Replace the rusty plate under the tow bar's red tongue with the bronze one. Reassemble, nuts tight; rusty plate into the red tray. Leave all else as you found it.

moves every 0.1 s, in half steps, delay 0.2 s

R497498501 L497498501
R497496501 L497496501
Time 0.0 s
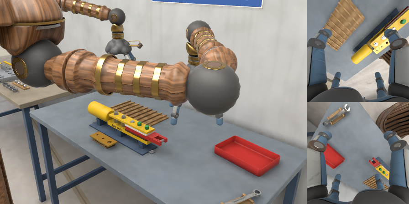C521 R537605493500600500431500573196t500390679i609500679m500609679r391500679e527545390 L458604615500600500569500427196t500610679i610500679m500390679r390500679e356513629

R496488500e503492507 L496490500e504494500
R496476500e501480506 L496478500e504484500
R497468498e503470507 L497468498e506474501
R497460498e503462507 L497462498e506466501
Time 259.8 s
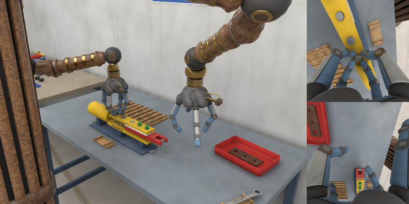C521 R538629506500600501400500501080t500450679i644500660m500549679r356500660e560503420 L454645587500600499483499401027t500523679i524500679m500477679r477500679e351590573

L498498499502394501500
L498498499500396500500
L496500500500396500500
L496500500502398501500
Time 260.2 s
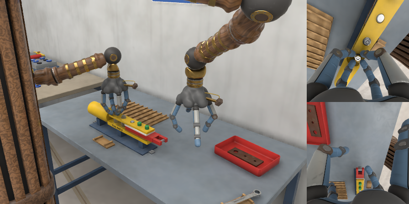C521 R538629506500600501400500501080t500450679i644500660m500549679r356500660e560503420 L454645587500600500561499421027t500523679i524500679m500477679r477500679e356595557

L497498501502402501500e522510462
L497498501500404500500
L498500499500432500500
hold
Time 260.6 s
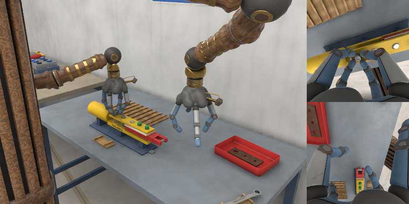C521 R538629506500600501400500501080t500450679i644500660m500549679r356500660e560503420 L454645587500600500597500477027t500523679i524500679m500477679r477500679e358597551

L497500498500496500500
hold
L497498501
Li498500500m500501500r501500500
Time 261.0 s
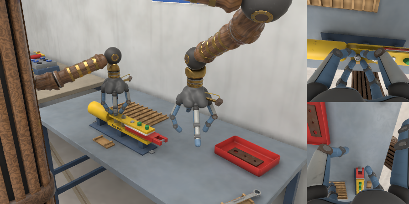C521 R538629506500600501400500501080t500450679i644500660m500549679r356500660e560503420 L454645587500600500600500508027t500523679i524500679m500477679r477500679e359597549

L497498501500502500500t500496500i495500500m500505500r505500500
L497498501500504500500i495500500
L497498501500504500500t500496500i494500500m500505500r505500500e500500507
L497500501500506500500t500496500i494500500m500505500r505500500e499498513
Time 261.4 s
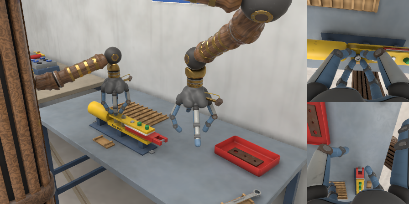C521 R538629506500600501400500501080t500450679i644500660m500549679r356500660e560503420 L454645587500600500600500506021t500521679i520500679m500480679r480500679e359597549

L497500501500536500500t500496501i494500500m500505500r501500500e496496517
L496500500501576498500t500496500i499500499m500501499
L497500501501598498500m501500499r500500499e488494533
L497500501500604500500t500495497i490500495m502509495r509500496
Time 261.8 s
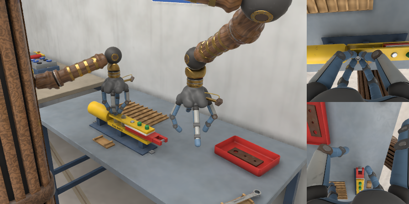C521 R538629506500600501400500501080t500450679i644500660m500549679r356500660e560503420 L454645587500600500597500476015t500517680i517500680m499482680r481500680e357596555

L496500500500606500500t500491494i484500492m502516492r516500492
L496500500498606499500t500488492i480500489m501521488r520500489
L497500501498606499500m501520489r518500490
L497498501498608499500
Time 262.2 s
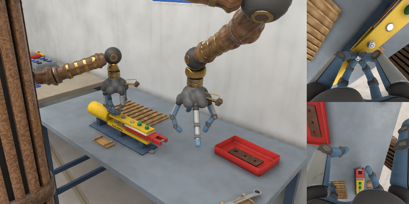C521 R539629506500600501400500501080t500450679i644500660m500549679r356500660e560503420 L454645587500600501558501419013t500516679i515501679m499483679r483500679e354594563

L494498501500608500500i482498489m502518490
L494498501500606500500
L496498502498606499500
L496498502497606501500
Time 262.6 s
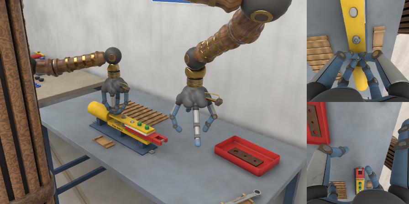C521 R538629506500600501400500501080t500450679i644500660m500549679r356500660e560503420 L454645587500600501479501402012t500516678i514501679m499484679r483500679e350586583

L496498502498600499500
L496498502498590499500
L496498502500586500500i481496489r518501490e515454557
L496498502500592500500
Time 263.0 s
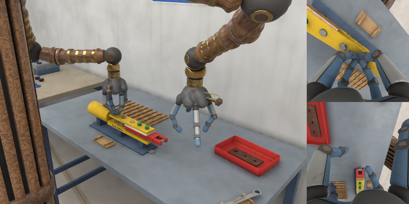C521 R538629506500600501400500501080t500450679i644500660m500549679r356500660e560503420 L454645587500600500412500453012t500516678i515501679m499484679r483500679e352570608

L496498502500600500500
L497498505500606500500
L498498503498606499500
L498498503500606500500
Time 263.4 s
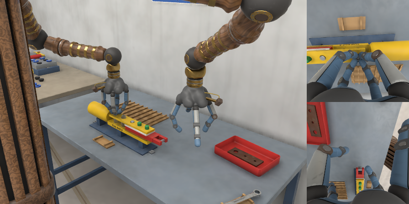C521 R538629506500600501400500501080t500450679i644500660m500549679r356500660e560503420 L454645587500600500401500517013t500516678i515501679m499484679r483500679e356560618

L498498503500608500500m502517491r517501491
L498498503500608500500
L498498503500606500500
L499500502500606500500
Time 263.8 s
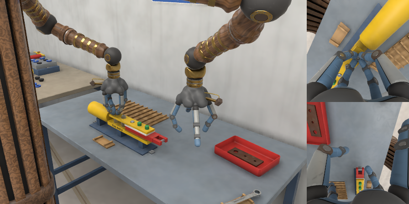C521 R538629506500600500400500501080t500450679i644500660m500549679r356500660e560503420 L454645587500600500446500584013t500516678i515501679m499484679r483500679e365543631

L499500502500606500500
L499498502498606499500
L499500502498606499500i480497488m503518490r516502491
L499500502500608500500
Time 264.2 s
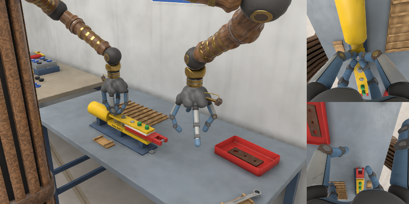C521 R538629506500600500400500501080t500450679i644500660m500549679r356500660e560503420 L454645587500600500525500597013t500516678i515501679m499484679r483500679e378527639

L499500502500608500500
L499500502500606500500
L497500501500606500500
L497500501500606500500
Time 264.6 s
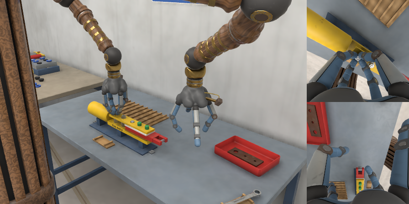C521 R538629506500600500400500501080t500450679i644500660m500549679r356500660e560503420 L454645587500600500588500547013t500516678i515500679m499484679r483500679e393511641

L497500501500606500500
L497500501498602499500
L497500501498594499500e550462482
L497500501500564500500e520490491
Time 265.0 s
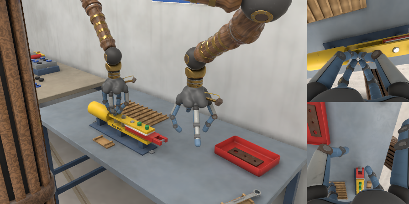C521 R538629506500600500400500501080t500450679i644500660m500549679r356500660e560503420 L454646587500600500595500468013t500516678i515500679m498484679r483500679e409497639

L496500500500526500500
hold
Lt500489494i480497488m505519489r517502490
hold
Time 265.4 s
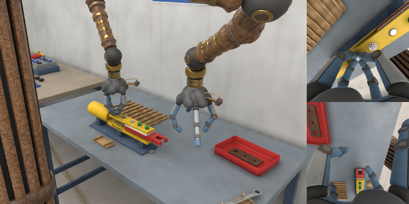C521 R538629506500600500400500501080t500450679i644500660m500549679r356500660e560503420 L454646587500600500576500434013t500516678i514500679m498484679r483500679e415492636

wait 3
L496500500
hold
hold
L496500500500498500500t500492496i486498492m503512493r511501494
L496500500500496500500t500498499i497499498m501503499r503500499
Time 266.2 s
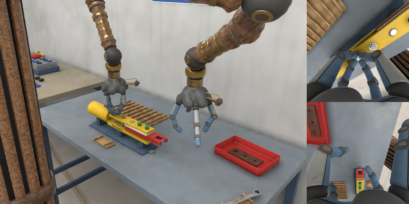C521 R538629506500600501400500501080t500450679i644500660m500549679r356500660e560503420 L454646587500600500576500435013t500516678i514500679m499484679r483500679e415492636

L496500500500494500500t500501500i501500500m500499500r499500500
L496500500500488500500t500501500i501500500m500499500r499500500
L496500500500452500500t500502500i501499500m500498500r498500500
L496500500501412498500t500502499i502499499m500498499r498500499
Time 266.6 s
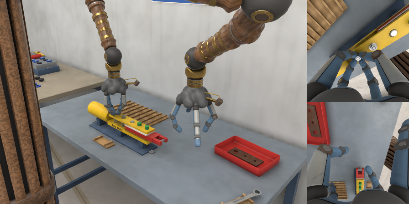C521 R538629506500600501400500501080t500450679i644500660m500549679r356500660e560503420 L454646587500600500580500439016t500518679i517501679m499482680r481500679e414493637

L496500500501396498500t500505499i507499499m500494499r495501499
L497500501499394497500t500504500i507499499m501495500
L497500501500394500500i505500500m501496500r497500500
L498500499500392500500
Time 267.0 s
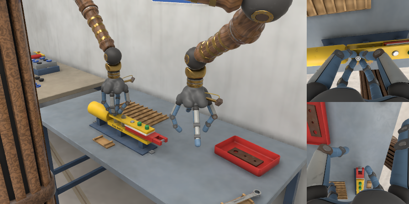C521 R538629506500600501400500501080t500450679i644500660m500549679r356500660e560503420 L454646587500600500600500509025t500522678i522500678m499478679r478500678e398506641

L498500499501392498500
L498500499501394498500i499500500
L497500498500394500500
L496500500500394500500
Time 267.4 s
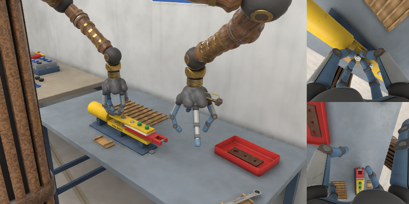C521 R538629506500600501400500501080t500450679i644500660m500549679r356500660e560503420 L454646587500600500560500580027t500523679i524500679m500477679r477500679e382521640

L497500501502394501500
L498500499502394501500
L498500499503394499500
L498500499501394498500
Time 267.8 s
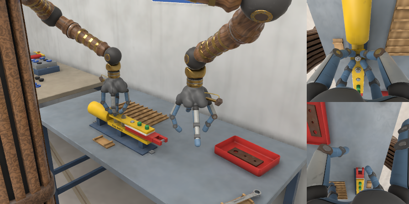C521 R538629506500600501400500501080t500450679i644500660m500549679r356500660e560503420 L454646587499600499482500598027t500523679i523500679m500476679r477500679e368538634

L498500499500394500500
L497500498500394500500
L498500499502394501500
L498500499502394501500
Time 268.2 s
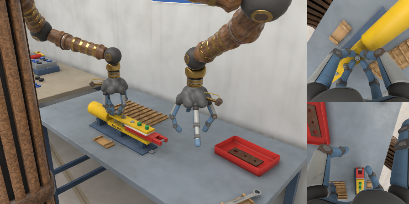C521 R538629506500600501400500501080t500450679i644500660m500549679r356500660e560503420 L454646587500600499416500554027t500523679i523500679m500476679r477500679e357555622

L498500499503394499500
L498500499503394499500
L498500499500394500500
L497500498500394500500
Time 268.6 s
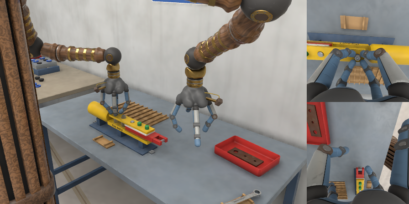C521 R538629506500600501400500501080t500450679i644500660m500549679r356500660e560503420 L454646587500600500403500474027t500523679i523500679m500476679r477500679e351572605

L497500498502394501500
L498500499502394501500
L498500499502394501500
L498500499502394501500
